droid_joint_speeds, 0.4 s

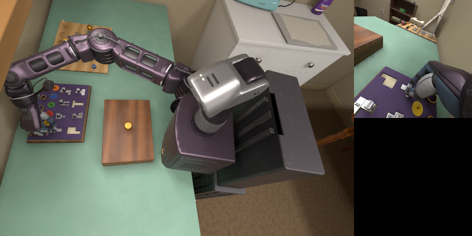R joints 93 21 -102 63 137 -77 -56, 503 -14 838, -32 -7 -94, -11 99 -3, 2, tips 12 26 105, 14 45 106, 5 37 60, -8 35 53, -18 33 48. Torso joints 523. Base. Camera 195 201 1490, -16 -47 -87, -97 -9 23

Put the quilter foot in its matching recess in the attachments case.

[-0.01, 0.00, 0.00, 0.00, 0.00, 0.00, -0.01, 1.00, 0.000, -0.010, 0.002, 0.001, 0.003, 0.004, 0.000, 0.000, 0.000, 0.000, 0.000, 0.000, 0.000, 0.000, 0.000, 0.000, 0.000, 0.000, 0.000]
